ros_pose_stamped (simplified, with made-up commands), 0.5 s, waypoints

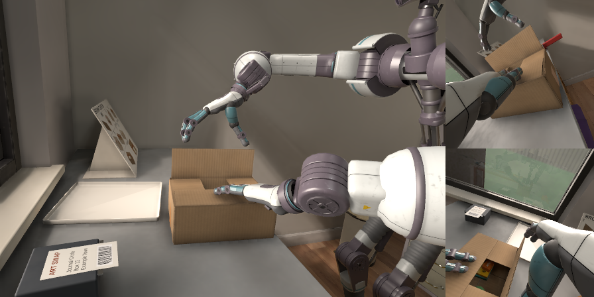R 726 -103 991, 7 25 -97, 99 -10 5, 119, tips 22 -34 140, 30 150 140, 6 150 141. L 701 142 834, 10 -24 -97, -33 91 -26, 37, tips 73 -128 92, 37 -179 117, 6 -192 122. Base. Camera 972 653 1177, -32 -91 -25, -95 32 7
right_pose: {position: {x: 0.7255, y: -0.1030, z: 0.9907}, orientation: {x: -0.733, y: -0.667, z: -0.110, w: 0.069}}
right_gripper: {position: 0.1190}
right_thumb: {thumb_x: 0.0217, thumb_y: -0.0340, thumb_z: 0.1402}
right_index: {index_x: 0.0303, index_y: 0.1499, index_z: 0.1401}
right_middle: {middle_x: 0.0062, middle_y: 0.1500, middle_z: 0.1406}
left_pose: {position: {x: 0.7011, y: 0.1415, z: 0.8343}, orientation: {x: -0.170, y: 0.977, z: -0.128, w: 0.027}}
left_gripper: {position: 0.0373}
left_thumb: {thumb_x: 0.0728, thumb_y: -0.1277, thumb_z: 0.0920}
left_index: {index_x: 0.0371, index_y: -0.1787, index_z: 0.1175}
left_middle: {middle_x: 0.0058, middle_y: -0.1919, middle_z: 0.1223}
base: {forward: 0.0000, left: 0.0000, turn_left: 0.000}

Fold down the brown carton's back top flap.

right_pose: {position: {x: 0.7262, y: -0.1011, z: 0.9546}, orientation: {x: -0.724, y: -0.652, z: -0.184, w: 0.128}}
right_thumb: {thumb_x: 0.0217, thumb_y: -0.0343, thumb_z: 0.1400}
right_index: {index_x: 0.0303, index_y: 0.1501, index_z: 0.1400}
right_middle: {middle_x: 0.0062, middle_y: 0.1502, middle_z: 0.1406}
left_pose: {position: {x: 0.7003, y: 0.1432, z: 0.8250}, orientation: {x: -0.168, y: 0.980, z: -0.104, w: 0.019}}
left_gripper: {position: 0.0221}
left_thumb: {thumb_x: 0.0725, thumb_y: -0.1278, thumb_z: 0.0920}
left_index: {index_x: 0.0375, index_y: -0.1767, index_z: 0.1196}
left_middle: {middle_x: 0.0065, middle_y: -0.1810, middle_z: 0.1339}
base: {forward: -0.0001, left: 0.0001, turn_left: 0.000}
